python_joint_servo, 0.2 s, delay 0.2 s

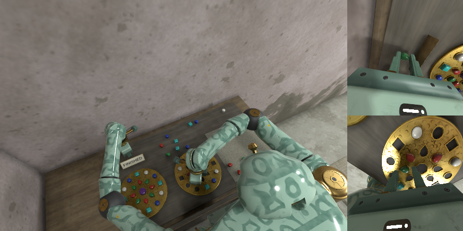R joints 103 0 -93 106 121 -106 81, 375 75 53, 0 1 -100, 85 -52 0, 36. L joints 86 38 -59 67 112 -125 -14, 641 328 44, 0 0 -100, -99 -16 0, 24. Torso joints 190. Base. Camera 130 231 928, 57 -19 -80, -40 -91 -6
right.servo_j([1.806, -0.004, -1.618, 1.852, 2.106, -1.852, 1.422])
right.gripper.move(0.036)
left.servo_j([1.497, 0.664, -1.031, 1.175, 1.954, -2.180, -0.238])
left.gripper.move(0.024)
torso.move(0.190)
base.move(0.000, 0.000, 0.000)

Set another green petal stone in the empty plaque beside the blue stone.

right.servo_j([1.819, 0.212, -1.593, 1.968, 2.133, -1.876, 1.390])
right.gripper.move(0.037)
left.servo_j([1.567, 0.725, -1.134, 1.440, 2.138, -2.246, 0.170])
left.gripper.move(0.000)
torso.move(0.191)
